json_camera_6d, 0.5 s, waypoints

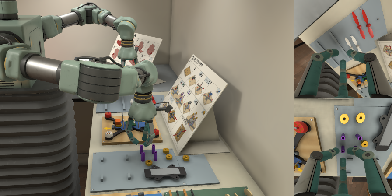R -16 146 1038, -2 93 37, -37 34 -87, 24, tips 0 -20 147, 17 10 147, -18 10 147. L -94 -105 1464, -1 93 37, 100 -1 7, 25, tips 0 21 147, 18 -10 147, -18 -10 146. Base. Camera 572, 2 -93 -37
{"right": {"position": [-0.016, 0.146, 1.038], "rotation": [0.929, 0.150, -0.337, -0.369, 0.339, -0.866], "gripper": 0.024, "thumb": [0.000, -0.020, 0.147], "index": [0.017, 0.010, 0.147], "middle": [-0.018, 0.010, 0.147]}, "left": {"position": [-0.094, -0.105, 1.464], "rotation": [-0.074, -0.370, 0.926, 0.997, -0.014, 0.074], "gripper": 0.025, "thumb": [0.000, 0.021, 0.147], "index": [0.018, -0.010, 0.147], "middle": [-0.018, -0.010, 0.146]}, "base": [0.000, 0.000, 0.000]}

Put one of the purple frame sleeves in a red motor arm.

{"right": {"position": [-0.019, 0.165, 1.046], "rotation": [0.929, 0.150, -0.337, -0.369, 0.338, -0.866], "gripper": 0.024, "thumb": [0.000, -0.019, 0.146], "index": [0.017, 0.011, 0.147], "middle": [-0.018, 0.010, 0.147]}, "left": {"position": [-0.094, -0.105, 1.464], "rotation": [-0.074, -0.371, 0.926, 0.997, -0.014, 0.074], "gripper": 0.026, "thumb": [0.000, 0.021, 0.147], "index": [0.018, -0.010, 0.146], "middle": [-0.018, -0.010, 0.146]}, "base": [0.000, 0.000, 0.000]}
